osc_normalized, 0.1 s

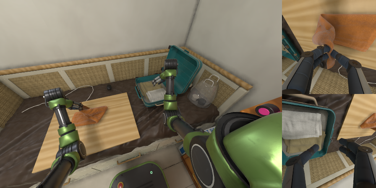R 668 -349 266, 29 42 -86, -27 90 35, 52, tips 0 -35 145, 12 34 147, -12 34 147. L 677 302 173, 19 -42 -89, 23 90 -38, 0, tips 0 11 145, 12 -3 145, -12 -6 146. Base. Head -18 46. Camera 111 -25 793, 66 -21 -72, -31 -95 0

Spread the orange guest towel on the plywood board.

[0.000, 0.000, 0.000, 0.000, 0.000, 0.000, 0.17, 0.000, 0.000, 0.000, 0.000, 0.000, 0.000, 0.000, 0.000, 0.000, 0.003, 0.050, -0.045, -0.021, 0.015, 0.003, 1.00, 0.000, 0.000, 0.000, 0.000, 0.000, 0.000, 0.000, 0.000, 0.000, 0.000, 0.000, 0.000, 0.000, 0.000]
